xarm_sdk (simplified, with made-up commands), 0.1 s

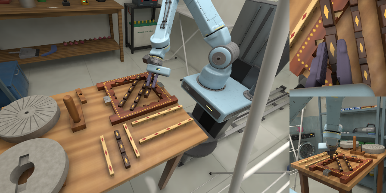R 469 -24 94, 49 49 -72, 70 -71 0, 15. Base. Camera 737 413 492, -36 -63 -68, -89 45 6
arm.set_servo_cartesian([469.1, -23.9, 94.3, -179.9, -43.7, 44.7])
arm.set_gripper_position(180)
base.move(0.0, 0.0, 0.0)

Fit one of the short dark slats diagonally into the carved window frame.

arm.set_servo_cartesian([469.6, -24.1, 94.5, -179.9, -43.8, 44.6])
arm.set_gripper_position(5)
base.move(-1.5, 0.0, 0.0)
